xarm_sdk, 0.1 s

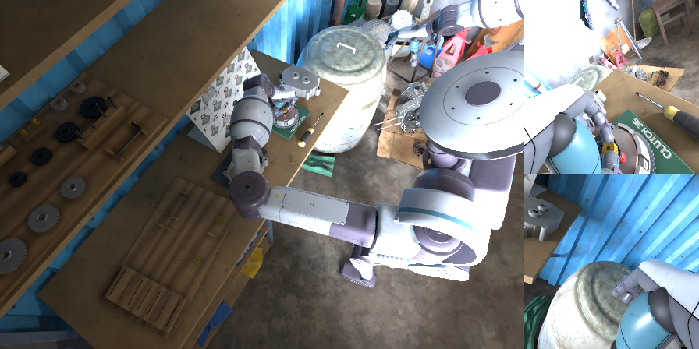R 299 -653 151, -1 0 -100, 94 -35 0, 119, tips 21 -14 152, 30 130 154, 6 130 155. L 661 -211 90, 0 -1 -100, 38 92 -1, 3, tips 25 -41 133, 29 -75 135, 8 -54 88. Base. Camera 324 556 1185, 23 -37 -90, -89 -44 -5
right.set_servo_cartesian([299.3, -653.3, 151.5, -179.8, 0.3, 69.5])
right.set_gripper_position(850)
right.move_thumb(21.3, -13.6, 151.9)
right.move_index(29.9, 129.6, 153.6)
right.move_middle(5.8, 130.3, 154.5)
left.set_servo_cartesian([660.9, -210.9, 89.7, -179.6, 0.3, 157.5])
left.set_gripper_position(23)
left.move_thumb(25.2, -41.0, 132.8)
left.move_index(28.6, -75.0, 135.2)
left.move_middle(8.4, -54.2, 87.6)
base.move(0.0, 0.0, 0.0)

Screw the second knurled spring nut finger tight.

right.set_servo_cartesian([299.2, -653.5, 151.4, -179.8, 0.3, 69.5])
right.move_thumb(21.2, -13.5, 151.9)
left.set_servo_cartesian([660.5, -211.6, 89.8, -179.6, 0.3, 145.7])
left.set_gripper_position(0)
left.move_thumb(26.2, -55.7, 125.8)
left.move_index(30.1, -59.4, 127.1)
left.move_middle(8.4, -54.1, 83.7)
base.move(-0.1, 0.0, 0.0)
